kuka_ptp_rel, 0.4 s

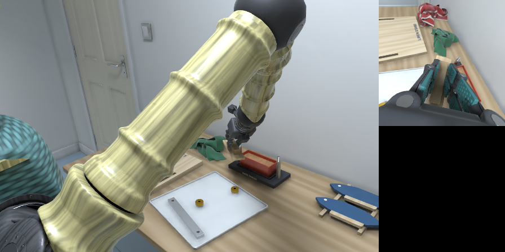R joints 131 15 27 101 38 -11 92, 843 18 186, 38 60 -71, 81 -58 -6, 21. Torso joints 559. Base. Camera -14 -638 730, 64 66 -41, 69 -72 -9

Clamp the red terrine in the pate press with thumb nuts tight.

PTP_REL {A1 -2.03, A2 -2.76, A3 -3.61, A4 -9.22, A5 -7.81, A6 -16.50, A7 -5.09}
GRIP(10.3)
